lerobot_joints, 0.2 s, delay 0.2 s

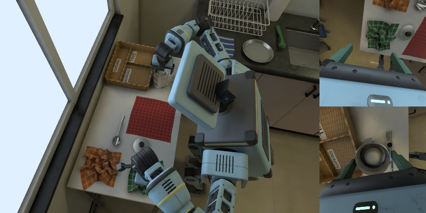R joints 149 57 -102 120 -79 102 -29, 438 -300 123, 1 -21 -98, -100 -1 -1, 100. L joints 18 124 37 115 127 -90 41, 404 333 226, 0 0 -100, 0 -100 0, 110. Torso joints 312. Base. Camera 369 554 1183, 3 -50 -87, -98 -19 7
{"right_j1.pos": 149.0, "right_j2.pos": 56.8, "right_j3.pos": -102.0, "right_j4.pos": 120.3, "right_j5.pos": -79.2, "right_j6.pos": 102.0, "right_j7.pos": -29.0, "right_grip.pos": 91, "left_j1.pos": 17.9, "left_j2.pos": 124.5, "left_j3.pos": 36.6, "left_j4.pos": 115.1, "left_j5.pos": 127.2, "left_j6.pos": -90.3, "left_j7.pos": 40.9, "left_grip.pos": 100, "t1.pos": 312.2, "forward.pos": 0.0, "left.pos": 0.0, "turn_left.pos": 0.0}

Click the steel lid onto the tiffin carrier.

{"right_j1.pos": 152.5, "right_j2.pos": 56.1, "right_j3.pos": -101.7, "right_j4.pos": 118.5, "right_j5.pos": -76.1, "right_j6.pos": 104.1, "right_j7.pos": -30.1, "right_grip.pos": 91, "left_j1.pos": 17.9, "left_j2.pos": 124.5, "left_j3.pos": 36.6, "left_j4.pos": 115.1, "left_j5.pos": 127.2, "left_j6.pos": -90.3, "left_j7.pos": 40.9, "left_grip.pos": 100, "t1.pos": 312.2, "forward.pos": 0.0, "left.pos": -0.2, "turn_left.pos": 0.0}
